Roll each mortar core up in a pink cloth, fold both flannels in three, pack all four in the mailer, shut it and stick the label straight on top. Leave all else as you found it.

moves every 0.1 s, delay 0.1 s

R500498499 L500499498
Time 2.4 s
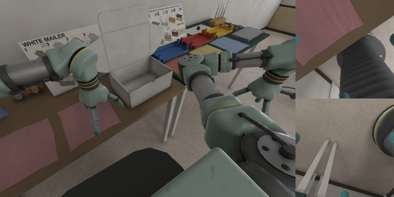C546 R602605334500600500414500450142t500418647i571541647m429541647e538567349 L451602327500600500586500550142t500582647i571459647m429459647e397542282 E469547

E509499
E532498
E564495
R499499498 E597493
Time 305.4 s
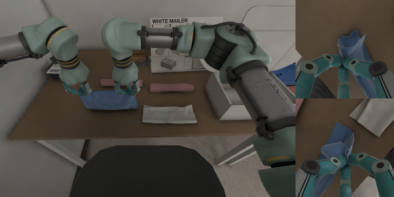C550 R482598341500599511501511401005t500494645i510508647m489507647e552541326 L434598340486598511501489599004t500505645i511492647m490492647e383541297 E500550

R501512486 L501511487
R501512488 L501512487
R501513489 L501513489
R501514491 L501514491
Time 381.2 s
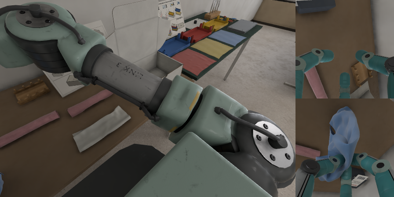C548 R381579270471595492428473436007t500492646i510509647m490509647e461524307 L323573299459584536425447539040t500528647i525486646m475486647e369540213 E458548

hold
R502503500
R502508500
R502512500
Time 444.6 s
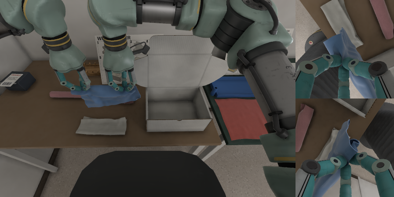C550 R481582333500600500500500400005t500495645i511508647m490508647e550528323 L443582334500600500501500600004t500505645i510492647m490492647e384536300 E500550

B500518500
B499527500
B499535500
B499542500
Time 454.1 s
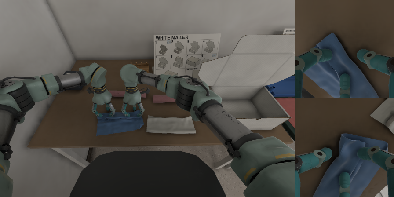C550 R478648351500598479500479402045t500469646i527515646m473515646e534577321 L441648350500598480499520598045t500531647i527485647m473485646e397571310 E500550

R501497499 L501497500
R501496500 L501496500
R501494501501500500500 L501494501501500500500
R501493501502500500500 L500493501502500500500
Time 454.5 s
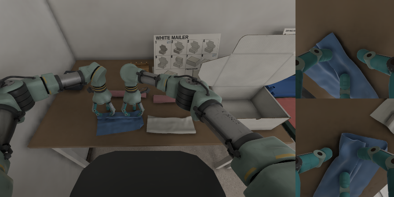C550 R478647351500598479500479402045t500469646i527515646m473515646e534577321 L441647351500598480499520598045t500531647i527485647m473485646e397570310 E500550

R501492501503500500500 L500492501503500500500
R502491500503500500500 L501491500503500500500
R502487499504500500500 L501487499504500500500
R502483498505500500500 L501483498505500500500
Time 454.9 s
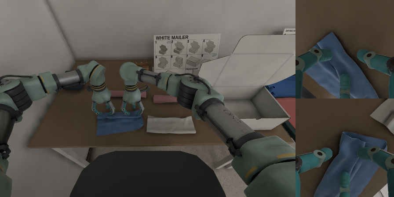C550 R478645352500598482500482402045t500469646i527515646m473515646e535576322 L441645351500599483499517599045t500531647i527485647m473485646e396569310 E500550

R501480497506500500500 L501480498506500500500
R501478496507500500500 L501478497506500500500
R501475495507500500500 L501475496507500500500
R501473492507500500500 L500473492507500500500
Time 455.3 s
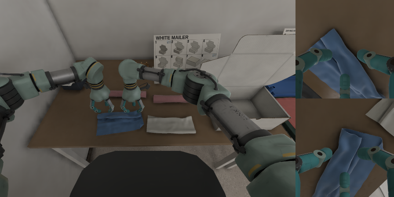C550 R478638352500600490500490400045t500469646i527515646m473515646e539572323 L441638351500599490499510599045t500531647i527485647m473485646e393566308 E500550

R501472488507500500500 L501472488507500500500
R501474486506500500500 L501474486506500500500
R501478487504500500500 L501479487505500500500
R501485490502500500500 L501485490
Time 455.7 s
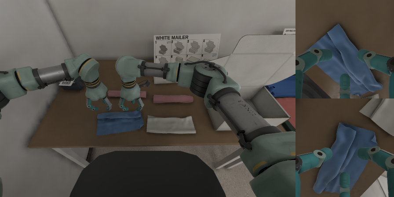C550 R478629348500600498500498400045t500469646i527515646m473515646e544566325 L441629348500600498499502600045t500531647i527485647m473485646e387562305 E500550

hold
hold
hold
Lt500513500
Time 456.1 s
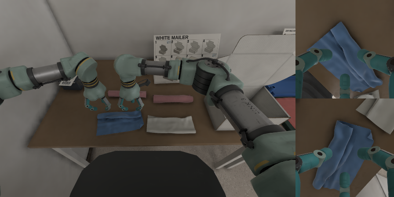C550 R478627347500600500500500400045t500469646i527515646m473515646e546563326 L441627347500600500499500600045t500531647i527485647m473485646e385560304 E500550

Lt500519502
Lt500520501
Lt500514501
Lt500510501
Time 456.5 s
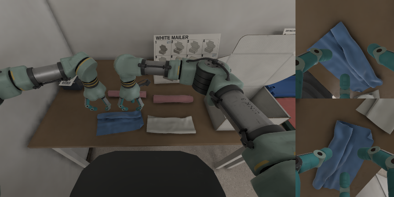C550 R478627347500600499500499400045t500469646i527515646m473515646e546563326 L441627346500600500499500600059t500551648i527485647m473485646e385560304 E500550

Lt500508501
Lt500507501
Lt500507500
Lt500507500
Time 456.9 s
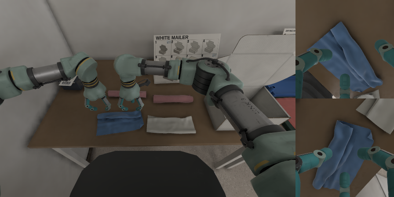C550 R478627347500600499500499400045t500469646i527515646m473515646e546563326 L441627346500600500499500600066t500561649i527485647m473485646e385560304 E500550

Lt500507500
Lt500506500
Lt500506500
Lt500507499
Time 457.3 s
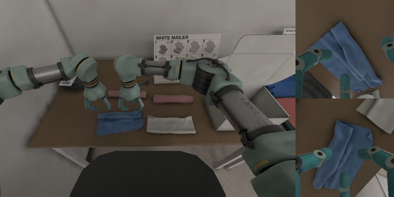C550 R478627347500600499500499400045t500469646i527515646m473515646e545563326 L441627346500600500499500600072t500570649i527485647m473485646e385560304 E500550

Rt500486500 Lt500507499
Rt500481502 Lt500507498
Rt500481501 Lt500507498
Rt500488501 Lt500507498
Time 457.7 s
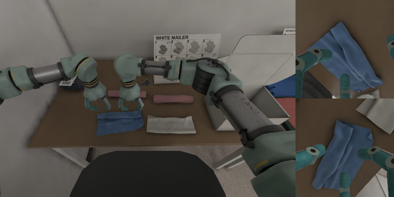C550 R478627347500600499500499400056t500454648i527515646m473515646e545563326 L441627346500600500499500600077t500579648i527485647m473485646e385560304 E500550

Rt500491501
Rt500493501 Lt500504499
Rt500494501
Rt500494500
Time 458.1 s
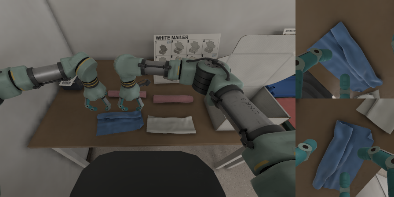C550 R478627347500600499500499400063t500442649i527515646m473515646e545563326 L441627346500600500499500600082t500586646i527485647m473485646e385560304 E500550

Rt500494500
Rt500494500
Rt500495500
Rt500495500
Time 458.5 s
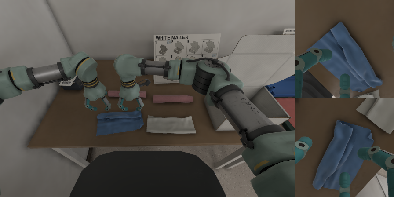C550 R478627347500600499500499400068t500435649i527515646m473515646e545563326 L441627346500600500499500600083t500587646i527485647m473485646e385560304 E500550

Rt500495500
Rt500495500
R501499499501500500500t500495499 L501499498501500500500
R501503497503500500500t500494499 L501503496502500500500
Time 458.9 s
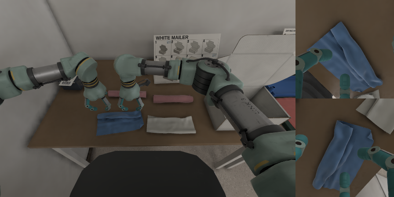C550 R478627347500600499500499400073t500428649i527515646m473515646e545563326 L441627346500600500499500600083t500587646i527485647m473485646e385560304 E500550

R501509494505500500500t500495499 L502509493504500500500
R501516490507500500500t500496499 L504516489508500501500
R500522488510500500500t500496499 L505522486511500500500
R500526488513500500500 L505527484513500500500
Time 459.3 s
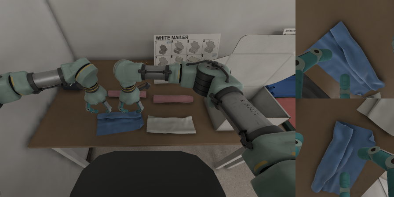C550 R478631345500600506500506400077t500422648i527515646m473515646e546565326 L441631344500600506499494600083t500587646i527485647m473485646e384562302 E500550

R500528489515500500500t500497499 L504528486515500500500
R501525491515500500500t500497499 L503525489515500500500
R501522493515499500500 L502521492515500500500
R501518495513499501500t500498500 L502518495513500500500
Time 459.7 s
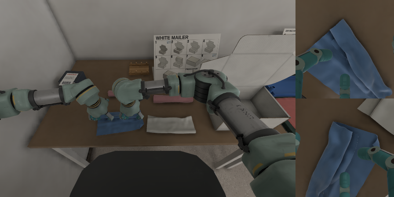C550 R478641342501597523500523403080t500418646i527515646m473515646e547571325 L442641341499597523499477597083t500587646i527485647m473485646e381570297 E500550

R500516497510500501500t500498500 L502515497510500500500
R501512500t500497499 L501512501506500500500
R501509503503500500500t500497499 L501509503
R501506506 L501506506
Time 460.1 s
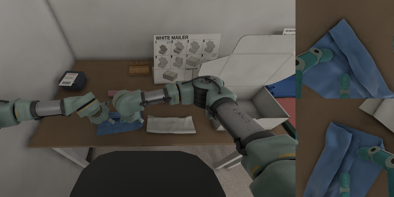C550 R478646342500594534500534406082t500415646i527515646m473515646e547576323 L442646341499594534499466594083t500587646i527485647m473485646e380575294 E500550

R501505507 L501504507
R501503508 L501503508
R501502507 L501502507
R501500507 L501500507
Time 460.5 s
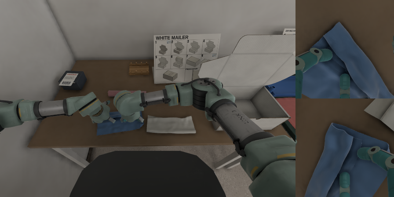C550 R478648345500594534500534406083t500414645i527515646m473515646e547578323 L442649343499594534499466594083t500587646i527485647m473485646e381576295 E500550

R501499506 L501499506
R501499506 L501499506
R501499505 L501499505
R501499504 L501499505
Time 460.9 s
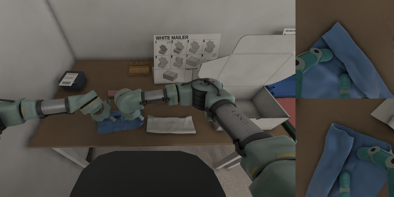C550 R478649348500594534501534406083t500414645i527515646m473515646e547578323 L442649346499594534499466594083t500587646i527485647m473485646e382577295 E500550

R501499503 L501498503
hold
hold
hold
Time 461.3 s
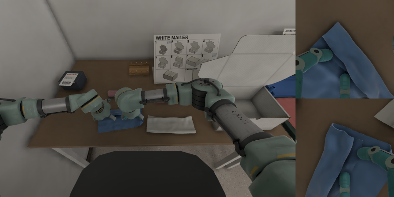C550 R478649349500594534500534406083t500414645i527515646m474515646e547578323 L442649347499594534499466594083t500587646i527485647m473485646e382577296 E500550

R501496499498500500500 L501497499498500500500
R501493499495500500500 L501494500495500500500
R501490500490500500500 L501490501490500500500
R501488501486500500500 L501488501486500500500
R501488503483500500500 L501488501484500500500
